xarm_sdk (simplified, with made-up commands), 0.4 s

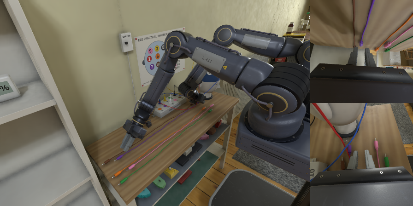R 478 -96 45, 0 -74 -67, -100 0 0, 18. L 518 482 44, -1 74 -67, -100 -1 0, 18. Base. Camera -1 703 577, 66 -56 -50, -68 -73 -9
right.set_servo_cartesian([478.0, -95.7, 44.9, -179.7, -48.1, -90.1])
right.set_gripper_position(137)
left.set_servo_cartesian([517.9, 481.8, 44.1, -179.6, 47.8, -89.1])
left.set_gripper_position(141)
base.move(0.0, 0.0, 0.0)

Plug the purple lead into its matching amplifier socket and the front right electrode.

right.set_servo_cartesian([500.7, -112.1, 33.5, -179.8, -48.2, -89.6])
left.set_servo_cartesian([518.4, 493.6, 33.3, -180.4, 48.3, -89.7])
